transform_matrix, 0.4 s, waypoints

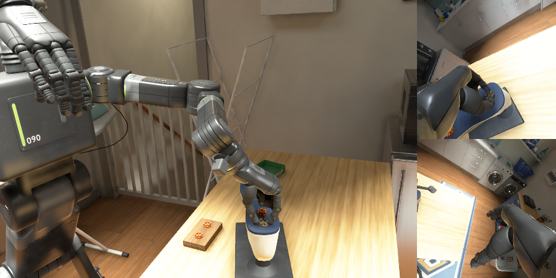R 441 -153 1358, 0 0 -100, 100 0 0, 96, tips 15 -12 123, 21 106 124, 4 106 125, -13 107 122, -28 104 102. L 591 181 1017, 0 -1 -100, -83 -56 1, 8, tips 16 -31 124, 16 -63 126, 7 -45 63, -10 -42 56, -22 -42 51. Base. Camera 949 -422 1480, -60 72 -35, 78 62 -6
right matrix: 0.001 1.000 0.001 0.441 1.000 -0.001 -0.002 -0.153 -0.002 0.001 -1.000 1.358; gripper: 0.096; thumb: 0.015 -0.012 0.123; index: 0.021 0.106 0.124; middle: 0.004 0.106 0.125; ring: -0.013 0.107 0.122; little: -0.028 0.104 0.102
left matrix: 0.557 -0.831 0.001 0.591 -0.831 -0.557 -0.014 0.181 0.012 0.007 -1.000 1.017; gripper: 0.008; thumb: 0.016 -0.031 0.124; index: 0.016 -0.063 0.126; middle: 0.007 -0.045 0.063; ring: -0.010 -0.042 0.056; little: -0.022 -0.042 0.051
base: 0.000 0.000 0.000

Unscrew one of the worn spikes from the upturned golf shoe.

right matrix: 0.001 1.000 0.001 0.441 1.000 -0.001 -0.002 -0.154 -0.002 0.001 -1.000 1.359
left matrix: 0.995 -0.095 0.008 0.591 -0.095 -0.996 0.001 0.181 0.008 -0.002 -1.000 1.017; gripper: 0.000; thumb: 0.017 -0.038 0.123; index: 0.017 -0.054 0.124; ring: -0.011 -0.042 0.056; little: -0.021 -0.041 0.052
